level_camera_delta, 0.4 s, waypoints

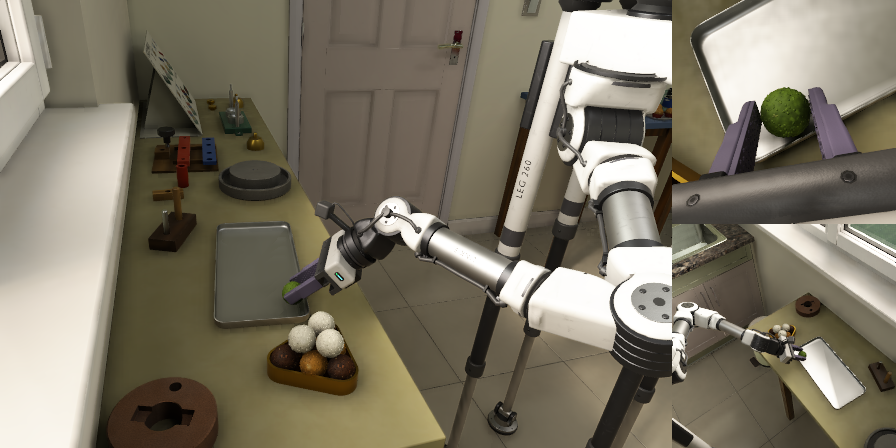R -40 517 713, -73 68 8, 11 0 99, 40. Camera 1352, 3 48 88, 100 -6 0

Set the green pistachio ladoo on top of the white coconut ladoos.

R500492499500500500495
